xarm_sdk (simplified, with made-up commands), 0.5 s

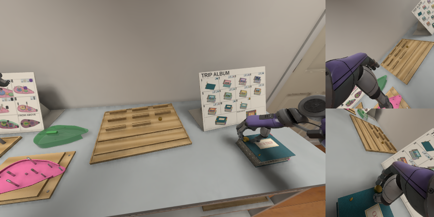R 558 -293 62, 0 -1 -100, 45 89 -1, 23, tips 15 28 124, 24 66 125, 6 66 125, -10 40 61. L 290 380 362, 0 0 -100, -100 0 0, 96, tips 15 12 123, 21 -106 124, 4 -106 125, -13 -107 122. Base. Head 9 36. Camera 188 14 453, 79 13 -59, 16 -99 0
right.set_servo_cartesian([558.1, -293.1, 61.6, -179.7, 0.4, 153.2])
right.set_gripper_position(206)
right.move_thumb(15.0, 27.7, 123.9)
right.move_index(23.8, 66.0, 125.1)
right.move_middle(6.1, 65.9, 124.7)
right.move_ring(-9.7, 40.1, 60.6)
left.set_servo_cartesian([289.9, 379.6, 362.0, -179.9, 0.3, -90.0])
left.set_gripper_position(850)
left.move_thumb(15.0, 12.0, 123.1)
left.move_index(21.1, -105.7, 124.2)
left.move_middle(4.0, -106.2, 125.3)
left.move_ring(-12.6, -106.9, 121.5)
base.move(0.0, 0.0, 0.0)
head.move(9.4, 36.4)

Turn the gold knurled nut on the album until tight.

right.set_servo_cartesian([559.1, -291.4, 62.3, -179.6, -0.1, 195.0])
right.set_gripper_position(136)
right.move_thumb(15.0, 31.6, 123.9)
right.move_index(23.8, 62.0, 125.1)
right.move_middle(6.1, 63.1, 124.7)
right.move_ring(-9.7, 40.2, 65.8)
left.set_servo_cartesian([290.0, 379.7, 361.8, -179.9, 0.2, -90.0])
base.move(0.1, -0.1, 0.0)
head.move(9.3, 36.4)
